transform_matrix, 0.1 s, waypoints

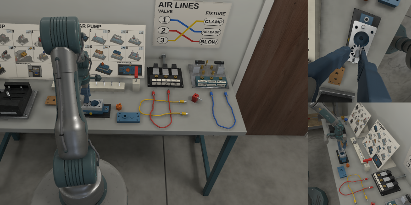R 469 202 942, -1 1 -100, -95 -30 0, 25. Camera -329 -312 1928, 66 14 -73, 27 -96 6
matrix: 0.298 -0.955 -0.005 0.469 -0.955 -0.298 0.006 0.202 -0.008 0.003 -1.000 0.942; gripper: 0.025

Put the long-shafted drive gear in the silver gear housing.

matrix: 0.292 -0.957 0.000 0.468 -0.957 -0.292 -0.004 0.201 0.004 0.001 -1.000 0.942; gripper: 0.020
